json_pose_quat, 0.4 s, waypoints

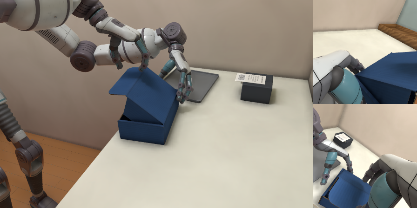R 657 277 1015, 6 2 -100, 95 29 6, 64, tips 22 16 153, 30 100 155, 6 100 155. L 729 394 872, -20 -64 -74, -97 22 8, 119, tips 21 13 152, 30 -130 154, 6 -130 155. Base. Camera 1195 -364 1370, -48 70 -53, 84 54 -5
{"right": {"position": [0.657, 0.277, 1.015], "rotation": [0.017, 0.594, 0.804, 0.025], "gripper": 0.064, "thumb": [0.022, 0.016, 0.153], "index": [0.030, 0.100, 0.155], "middle": [0.006, 0.100, 0.155]}, "left": {"position": [0.729, 0.394, 0.872], "rotation": [0.304, 0.595, -0.718, 0.195], "gripper": 0.119, "thumb": [0.021, 0.013, 0.152], "index": [0.030, -0.130, 0.154], "middle": [0.006, -0.130, 0.155]}, "base": [0.000, 0.000, 0.000]}

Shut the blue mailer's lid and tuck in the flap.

{"right": {"position": [0.648, 0.274, 0.988], "rotation": [0.053, 0.596, 0.798, 0.076], "middle": [0.006, 0.101, 0.155]}, "left": {"position": [0.729, 0.394, 0.873], "middle": [0.006, -0.131, 0.155]}}
